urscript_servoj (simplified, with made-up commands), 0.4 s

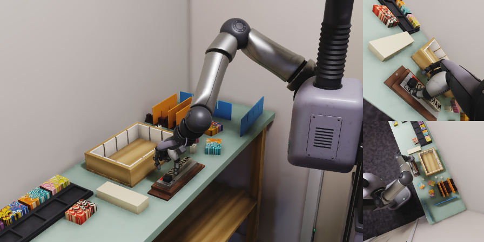R joints 123 7 53 112 74 66 -57, 457 54 69, 0 1 -100, 97 -26 0, 28, tips 13 11 105, 13 68 106, 6 36 59, -8 34 52. Torso joints 695. Base. Camera 86 1042 734, 28 -85 -44, -95 -31 -1
servoj([2.1431, 0.1182, 0.9334, 1.9563, 1.2949, 1.1453, -1.0024])
rq_move(165)
set_thumb([0.013, 0.011, 0.105])
set_index([0.013, 0.068, 0.106])
set_middle([0.006, 0.036, 0.059])
set_ring([-0.008, 0.034, 0.052])
set_torso([0.695])
set_base([0.000, 0.000, 0.0000])

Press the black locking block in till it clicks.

servoj([2.3349, 0.2202, 1.0758, 2.0836, 1.4980, 1.2438, -1.0893])
rq_move(160)
set_thumb([0.013, 0.010, 0.104])
set_index([0.013, 0.069, 0.106])
set_middle([0.006, 0.037, 0.061])
set_ring([-0.009, 0.034, 0.055])
set_base([0.000, 0.000, -0.0002])
